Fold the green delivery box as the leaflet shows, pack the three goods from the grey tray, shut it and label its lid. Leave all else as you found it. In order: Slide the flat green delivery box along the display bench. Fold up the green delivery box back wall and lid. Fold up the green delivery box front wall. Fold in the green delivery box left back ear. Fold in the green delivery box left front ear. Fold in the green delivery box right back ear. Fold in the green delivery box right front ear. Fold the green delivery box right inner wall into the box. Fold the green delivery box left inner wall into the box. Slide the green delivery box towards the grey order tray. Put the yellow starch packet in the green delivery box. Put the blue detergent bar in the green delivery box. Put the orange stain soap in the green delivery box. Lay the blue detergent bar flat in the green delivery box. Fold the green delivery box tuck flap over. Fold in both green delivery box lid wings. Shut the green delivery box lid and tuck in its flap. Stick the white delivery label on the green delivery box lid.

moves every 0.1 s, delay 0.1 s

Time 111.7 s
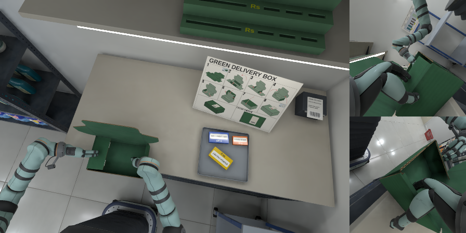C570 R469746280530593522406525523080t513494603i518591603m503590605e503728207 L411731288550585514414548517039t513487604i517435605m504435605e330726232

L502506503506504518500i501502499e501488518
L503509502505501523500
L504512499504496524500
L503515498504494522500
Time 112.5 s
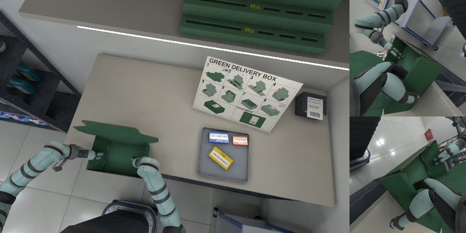C570 R469746280529593522406525523080t513494603i518591603m503590605e503729207 L411741289504597525401500516039t513487604i518435605m504435605e331718243

Ri501502498m502497501
Ri501502498
Ri501502498
hold
Li499502500
Ri500502498
Ri500502498
hold
Li500502500
Ri501502498 L500503501t500496500i500501500m500505500
Ri501502498 L500510505t500495500
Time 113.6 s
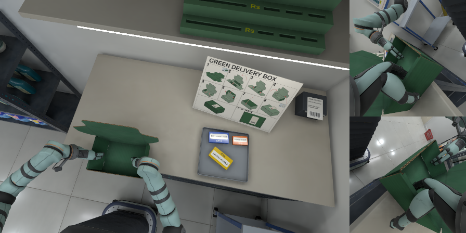C570 R469746280529593522406525523080t513494603i518591603m503590605e503729207 L411741289504597525401500516039t513487604i517435606m504435605e331718243

Ri501502498 L500515507m500501500
L499512504t500496500m500499500
L499506501t500497500
Rt499500500i500502498 L499502502t500497500
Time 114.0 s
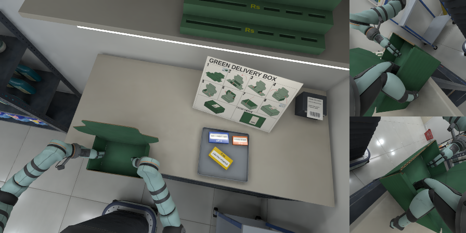C570 R469746280529593522406525523080t513494603i518591603m504590605e503729207 L411746291504597525401500516033t513482604i517435606m504437606e332720242

Ri500502498 L499500503t500497500
Ri500502498 L499498504t500497500
L499498504t500497500
L499498504t500497501
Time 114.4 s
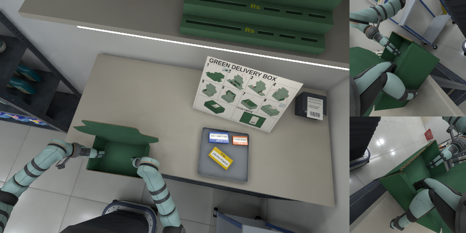C570 R469746280529593522406525523080t513494603i518591603m503590605e503729207 L411747292504597525401500516031t513479604i517435606m504436606e332720242

L498498504t500497501
Rt501500500i501502498 L497498503t500497500
Ri501502498 L497497501t500494500i500501500
Ri501502498 L496497501t500494499i500501499m500501499
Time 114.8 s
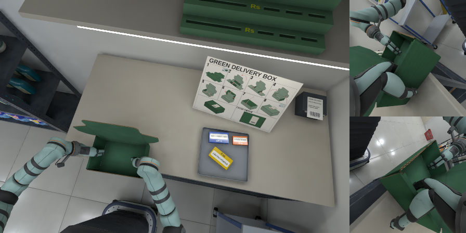C570 R469746280529593522406525523080t513494603i518591603m503590605e503729207 L410746294504597525401500516029t513475605i517433606m504434606e332719242

L496497501
L497498500t500495500i500500499
Lt500497500m500501499
Lt500497500
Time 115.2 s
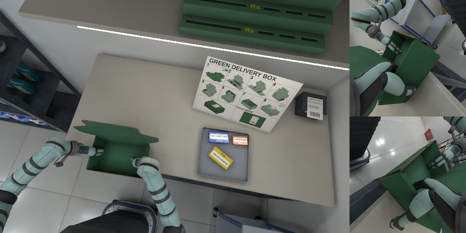C570 R469746280529593522406524523080t513494603i518591603m503590605e503729207 L409746294504597525401500516025t513469605i518431605m504432606e332718243

Lt500499500i500501501m500501500
Lt501489496i500509500m500506499
Lt503475487i500520497m500511498
Lt505465477i499529493m500517496
Lt505467478
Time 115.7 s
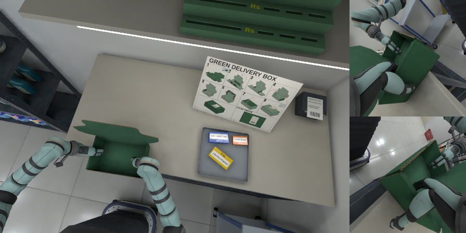C570 R469746280529593522406525523080t513494603i518591603m503590605e503729207 L409746294504597525401500516020t513465604i518432605m504432605e332718242

Lt505467478
Lt505467479i500523493m500512497
Rm502498501 Lt505470480
Ri501503498 Lm500507498
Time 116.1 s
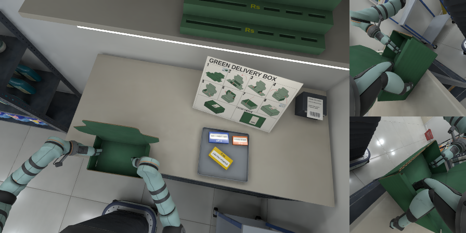C570 R469746280530593522406525523080t513493603i518590604m504588606e503729207 L408746294504597525401500516004t513459602i517443604m503442604e331718242

Ri501504498m501500501
Li500518493m501508497
Ri501504497 L501497499
Ri501504497m501501500 L501496499
Ri501505497m501502500 L500496499e502501500
Ri501505497 L500496499e502501500
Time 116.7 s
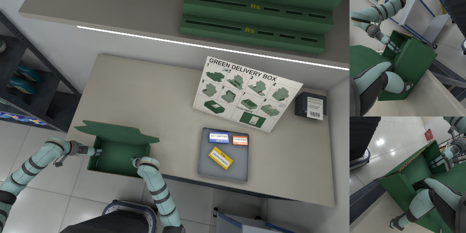C570 R469746280529593522406525523080t513494603i518590604m504588606e503729207 L408746294504597525401500516003t513458602i518443604m504442604e331718242

Le501499501
Rm500502500 Lt504472481
hold
Rm500503500
